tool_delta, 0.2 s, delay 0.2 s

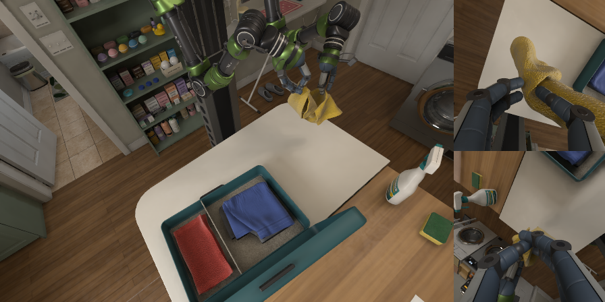R 167 468 563, 35 93 -9, -89 36 27, 0, tips 0 -2 144, 12 -6 144, -12 3 147. L 301 578 678, 3 99 -15, -59 -11 -80, 17, tips 0 17 144, 12 -17 146, -12 -16 146. Base. Camera 895, -11 81 58, 99 13 0

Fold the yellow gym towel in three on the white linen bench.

R500500500500500500500t500529479i500481487m500471482 L500500500500500500540t500521501i500480501m500480501
